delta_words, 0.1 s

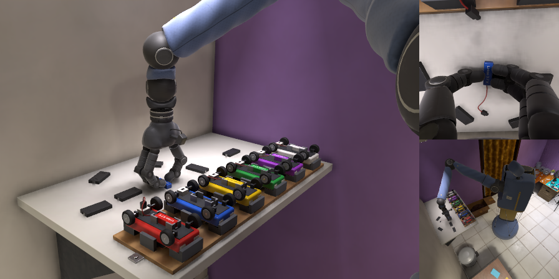R -116 420 903, 1 100 -1, -70 0 -71, 11, tips 0 -19 159, 15 14 161, -15 14 161. Base. Camera 1231, 1 31 95, 100 -3 0

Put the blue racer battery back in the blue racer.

R down 1 tipaway 0 close 3t500502498i500499498m500499498
